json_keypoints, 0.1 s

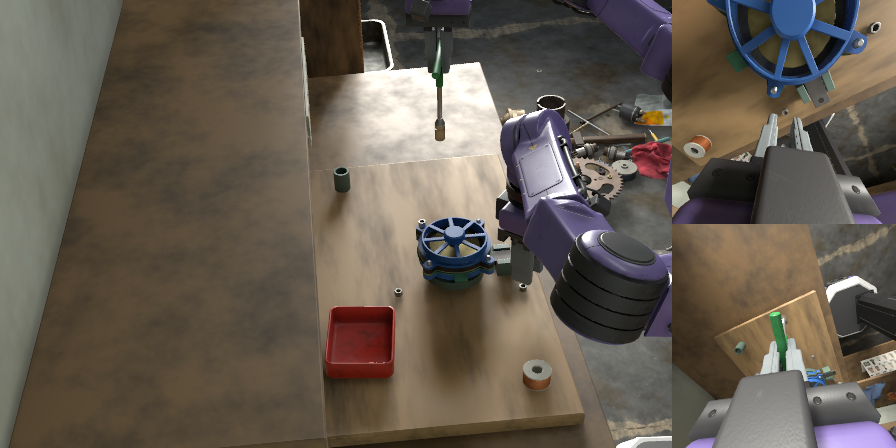R 452 -339 215, 0 0 -100, -99 17 0, 11. L 352 -15 65, 0 0 -100, -59 -81 0, 21. Base. Camera 538 1027 982, 6 -78 -62, -100 -1 -7
{"right": {"points": [452.5, -339.5, 335.0, 467.7, -341.9, 215.0, 437.0, -336.6, 215.0]}, "left": {"points": [351.7, -14.9, 184.6, 340.2, -31.3, 64.5, 364.2, 1.8, 64.7]}, "base": [0.0, 0.0, 0.000]}

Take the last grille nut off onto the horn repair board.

{"right": {"points": [452.2, -339.3, 335.7, 461.9, -340.8, 215.7, 442.2, -337.4, 215.7]}, "left": {"points": [375.2, -30.8, 227.5, 363.4, -47.0, 107.4, 388.0, -14.4, 107.6]}, "base": [-0.2, 0.0, 0.000]}
